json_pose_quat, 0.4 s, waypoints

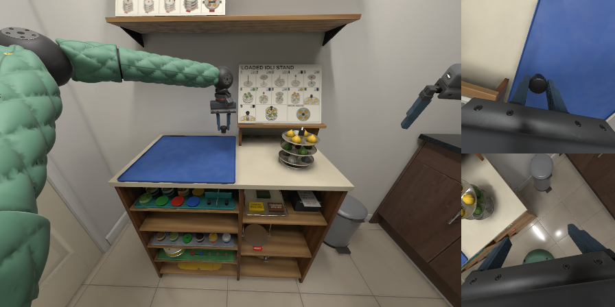R 571 -361 281, 33 -9 -94, -26 -97 0, 110. L 811 214 147, 0 0 -100, -35 94 0, 32. Base. Camera 148 20 398, 85 20 -49, 23 -97 0
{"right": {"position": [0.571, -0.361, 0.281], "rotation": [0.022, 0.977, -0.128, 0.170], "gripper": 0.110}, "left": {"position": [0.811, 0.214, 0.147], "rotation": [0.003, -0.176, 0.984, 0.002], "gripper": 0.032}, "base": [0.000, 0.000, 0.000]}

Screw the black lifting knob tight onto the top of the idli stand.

{"right": {"rotation": [0.022, 0.977, -0.127, 0.170]}, "left": {"position": [0.794, 0.078, 0.187], "rotation": [0.000, -0.394, 0.919, 0.000], "gripper": 0.022}}
